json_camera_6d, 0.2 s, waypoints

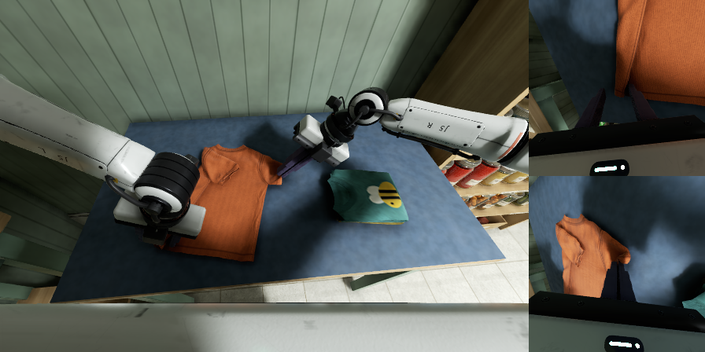R 51 -13 561, -56 45 70, 82 46 35, 2. L -234 137 453, -44 50 75, 90 31 32, 50. Base. Head 0 54. Camera 479, 0 -58 -81
{"right": {"position": [0.051, -0.013, 0.561], "rotation": [0.158, -0.765, 0.625, 0.816, 0.457, 0.353], "gripper": 0.002}, "left": {"position": [-0.234, 0.137, 0.453], "rotation": [0.072, -0.809, 0.583, 0.896, 0.309, 0.318], "gripper": 0.050}, "base": [0.000, 0.000, 0.000], "head": [-0.002, 0.950]}

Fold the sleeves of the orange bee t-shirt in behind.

{"right": {"position": [0.052, -0.013, 0.562], "rotation": [0.159, -0.765, 0.625, 0.816, 0.457, 0.353], "gripper": 0.000}, "left": {"position": [-0.239, 0.141, 0.458], "rotation": [0.073, -0.810, 0.582, 0.973, 0.186, 0.137], "gripper": 0.050}, "base": [0.000, 0.000, 0.000], "head": [-0.001, 0.950]}
